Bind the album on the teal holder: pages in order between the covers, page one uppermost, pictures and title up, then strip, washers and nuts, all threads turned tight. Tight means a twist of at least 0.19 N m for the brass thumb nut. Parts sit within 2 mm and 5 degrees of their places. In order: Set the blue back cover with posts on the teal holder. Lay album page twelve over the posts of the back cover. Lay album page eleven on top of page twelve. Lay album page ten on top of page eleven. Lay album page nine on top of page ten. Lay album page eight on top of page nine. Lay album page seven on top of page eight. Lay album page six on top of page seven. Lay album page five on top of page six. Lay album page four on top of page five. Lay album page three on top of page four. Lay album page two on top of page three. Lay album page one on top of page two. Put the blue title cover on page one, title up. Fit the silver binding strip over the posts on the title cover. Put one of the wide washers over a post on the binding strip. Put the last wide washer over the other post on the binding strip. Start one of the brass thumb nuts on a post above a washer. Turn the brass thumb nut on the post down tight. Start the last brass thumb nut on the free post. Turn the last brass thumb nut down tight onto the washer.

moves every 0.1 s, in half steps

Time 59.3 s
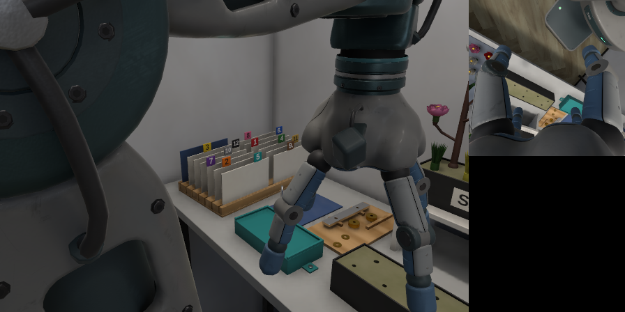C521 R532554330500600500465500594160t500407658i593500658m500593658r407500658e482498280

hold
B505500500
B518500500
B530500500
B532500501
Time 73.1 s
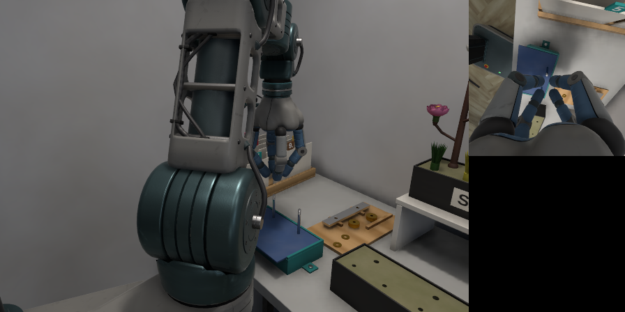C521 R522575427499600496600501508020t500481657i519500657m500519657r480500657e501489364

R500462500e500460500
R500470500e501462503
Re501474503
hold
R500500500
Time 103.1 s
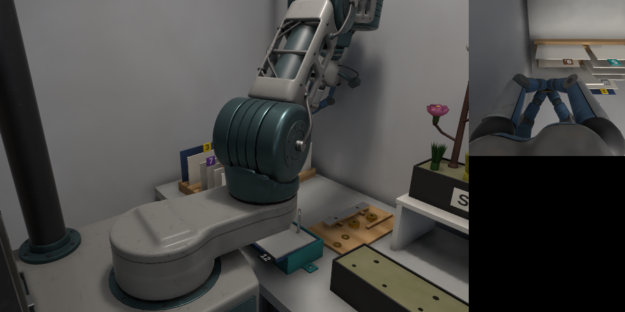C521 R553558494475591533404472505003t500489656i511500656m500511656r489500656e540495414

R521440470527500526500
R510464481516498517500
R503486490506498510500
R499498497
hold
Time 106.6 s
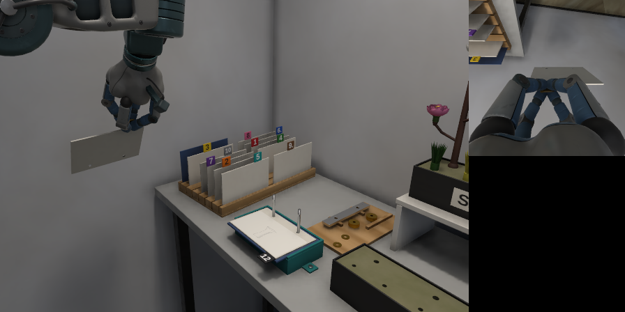C521 R444551437465584541408462499003t500489656i511500656m500511656r489500656e438495355

Rt500518489m500469477
hold
hold
hold
hold
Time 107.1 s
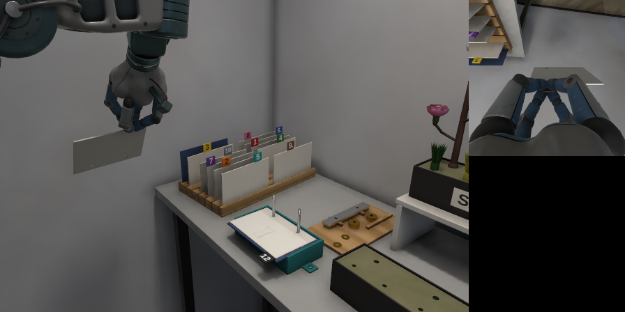C521 R446551437465584541408462500003t500489656i511500656m500511656r489500656e438496355

R521506486509516500500
R546516470516534500500
R565520451520544497500
R570524451521548495500
R568526455521550495500
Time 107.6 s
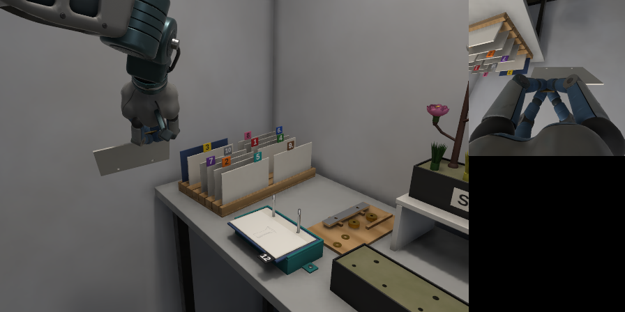C521 R459556429483576563411461524003t500489656i511500656m500511656r489500656e433485337

R570524451521552495500
R570524451521552495500
R569526453521552495500
R568526455522550496500
R568526455522550498500
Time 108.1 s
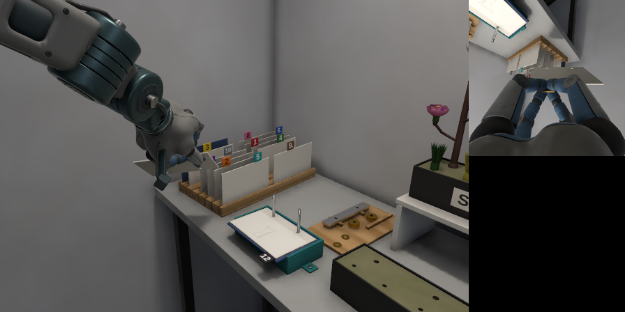C521 R479562417519562576429455554003t500489656i511500656m500511656r489500656e429480325

R568526455522550498500
R567526456522550496500
R568526459521552495500
R568526459520552497500
R566524463522550498500
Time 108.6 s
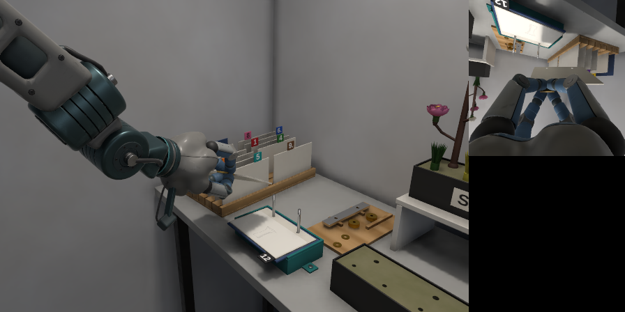C521 R498569405555546570457444571003t500489656i511500656m500511656r489500656e430481328

R567526461522550496500i468500476m500468476
R560528464521544495500
R547532471519538494500
R532536479518528492500
R515542490514516487500
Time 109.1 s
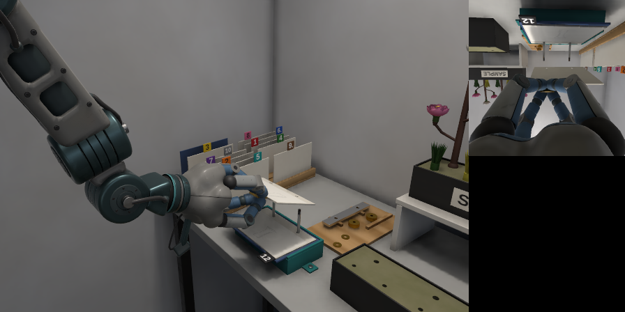C521 R511576396578531555477433570003t500489656i511500656m500511656r489500656e437488343

R505536496508506489500
R499524497506502494500
R496512498505502496500
hold
hold
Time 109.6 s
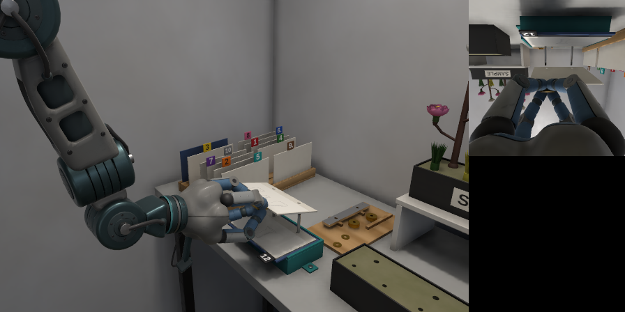C521 R510581396580525555475432568003t500489656i511500656m500511656r489500656e442495351

hold
hold
hold
R503500499
R505504496500498500500
R506508494500496500500
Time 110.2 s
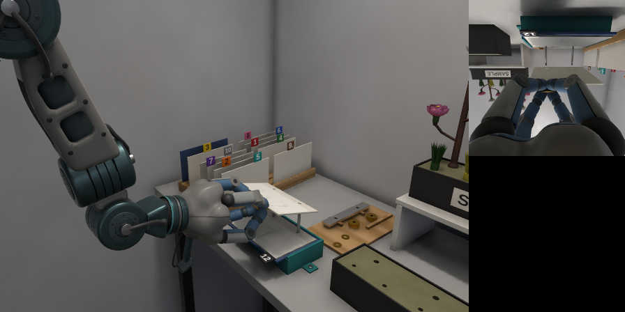C521 R511581396580525555474432568003t500489656i511500656m500511656r489500656e443496350

R504508493
R502508496
R500508500
R499508502
R499508502
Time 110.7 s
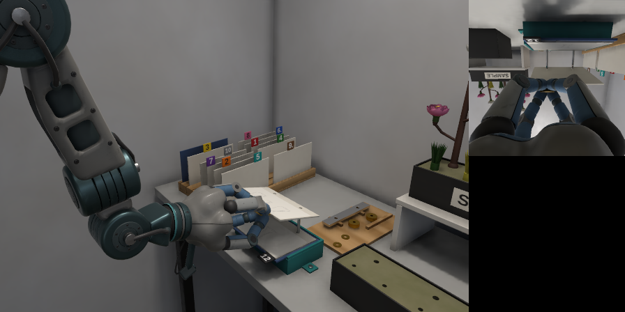C521 R512584395579525556474432568003t500489656i511500656m500511656r489500656e445498349

R500510500
R501510498
R501510498
R500510500
R499510502
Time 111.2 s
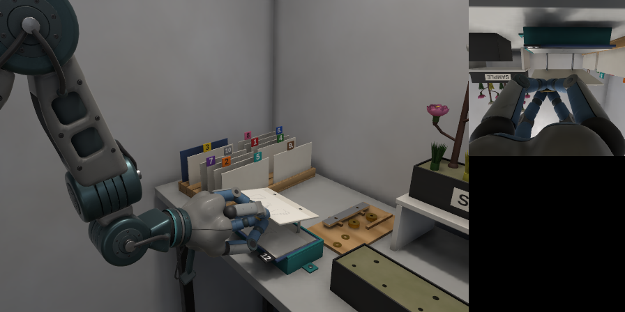C521 R511586395579525556473431568003t500489656i511500656m500511656r489500656e446500350

R501510503
R502508501
R501506498
R500506500t500517490
R501506503
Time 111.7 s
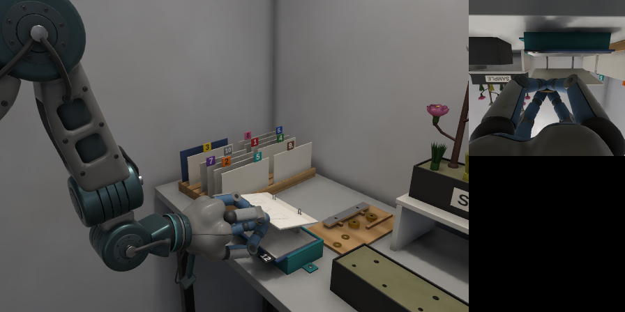C521 R511588395579525556473432568003t500489656i511500656m500511656r489500656e447501351

hold
hold
hold
R500498500
R500494500
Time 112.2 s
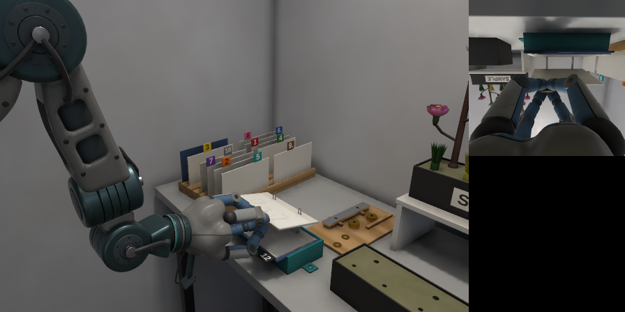C521 R511588395579525556473432568003t500489656i511500656m500511656r489500656e447502352

R500494500
R501498498
R501502498
R499504502
R498502504
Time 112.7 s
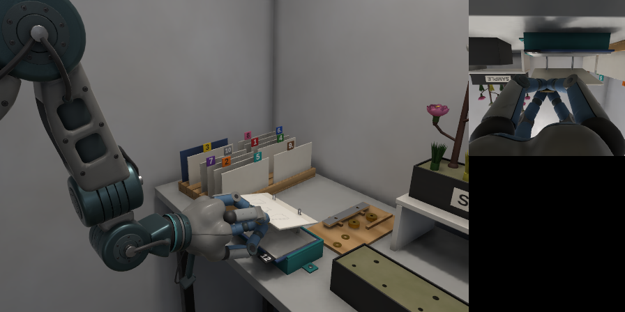C521 R511588395579525556473432568003t500489656i511500656m500511656r489500656e447501351

R500498500
R504496497
R503498499
R499502502
R499504502
